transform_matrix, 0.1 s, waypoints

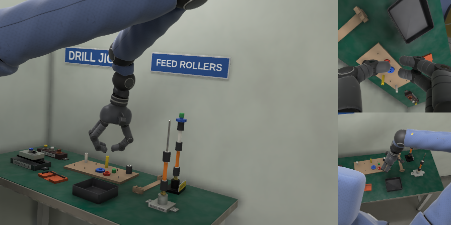R 549 53 132, -8 21 -98, -99 5 9, 16, tips 0 -20 158, 15 18 160, -15 18 160. Camera 221 -1060 441, 44 89 -13, 90 -43 9
matrix: -0.071 -0.994 -0.080 0.549 -0.977 0.053 0.207 0.053 -0.201 0.093 -0.975 0.132; gripper: 0.016; thumb: 0.000 -0.020 0.158; index: 0.015 0.018 0.160; middle: -0.015 0.018 0.160

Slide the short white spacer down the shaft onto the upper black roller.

matrix: -0.094 -0.994 -0.060 0.553 -0.982 0.082 0.169 0.152 -0.163 0.075 -0.984 0.112; thumb: 0.000 -0.019 0.159; index: 0.015 0.018 0.159; middle: -0.015 0.019 0.160
